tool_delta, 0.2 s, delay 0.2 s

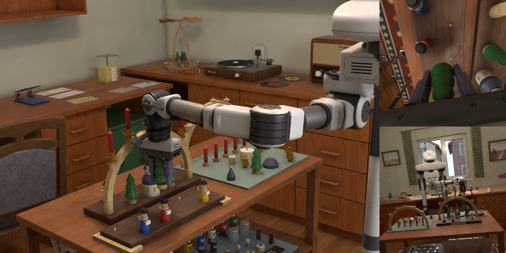R -97 577 1454, 1 100 0, -86 1 52, 40. Base. Camera 706, -1 28 96, 100 3 0

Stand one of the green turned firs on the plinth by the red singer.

R565534533499500500461 B500500500
